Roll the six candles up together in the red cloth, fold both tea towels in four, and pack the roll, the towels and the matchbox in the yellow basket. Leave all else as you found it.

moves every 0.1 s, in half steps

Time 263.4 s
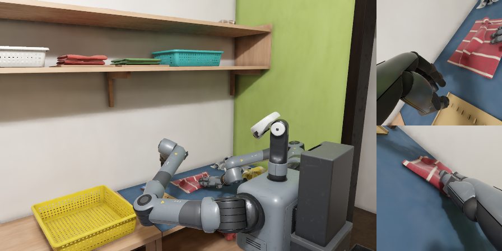C512 R531670599481595525442469576028t558603574i533643596m506652602r478644597e638605588 L475633580499600509517509402018t517471624i525436625m506436624r486436621e467621469

hold
R498498504
R495496509498500499500
R490496515
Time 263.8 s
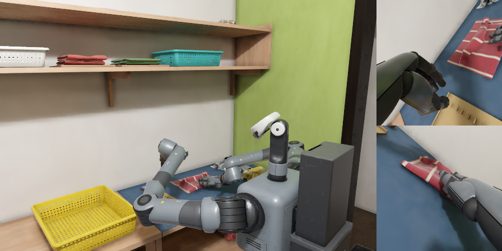C512 R530670600482595524442470576028t558603574i533643596m506652602r478644597e638605588 L475633580499600509517509402018t517471624i525436625m506436624r486436621e467621469

R485496519496500498500
R485498519
R485496519496500498500
R485496519
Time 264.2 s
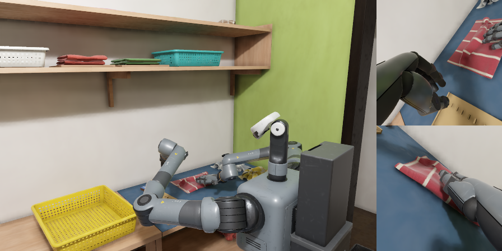C512 R526669605483596521442473577028t558603574i533643596m506652602r478644597e635606589 L475633580499600509517509402018t517471624i525436625m506436624r486436621e467621469

R485496519499500497500
R485498519497500496500
R487496520
R490496515498500499500
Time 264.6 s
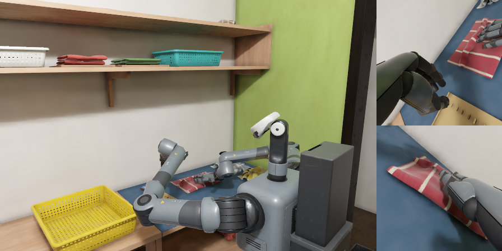C512 R523668609485597520441475577028t558603574i533643596m506652602r478644597e633606590 L475633580499600509517509402018t517471624i525436625m506436624r486436621e467621469

R492498510498500499500
R495500504
R499500502
hold
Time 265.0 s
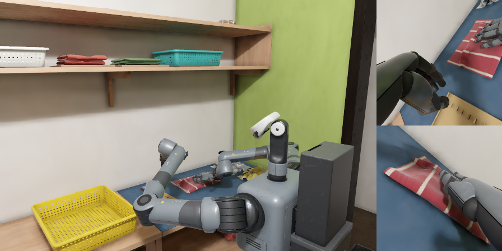C512 R523668610486597519441476577028t558603574i533643596m506652602r478644597e632607591 L475633580499600509517509402018t517471624i525436625m506436624r486436621e467621469

hold
hold
R499496502498500499500
R497494505495500497500
R492492510492500493500
